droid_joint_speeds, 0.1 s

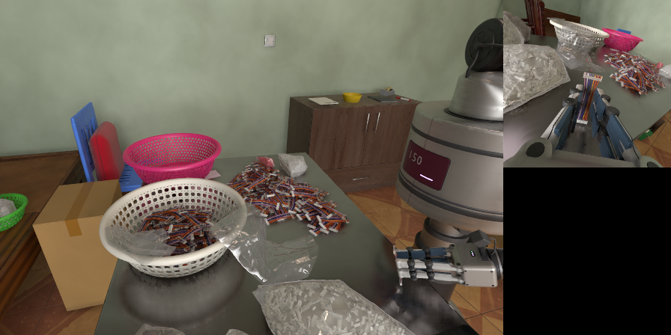R joints -79 92 102 108 -64 14, 288 166 819, 77 -53 -36, -57 -82 0, 21. Torso joints 203. Camera 750 591 1311, -18 -88 -43, -98 19 1

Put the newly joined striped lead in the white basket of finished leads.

[-0.12, -0.01, 0.47, -0.62, -0.44, 0.64, 1.00, 0.000]
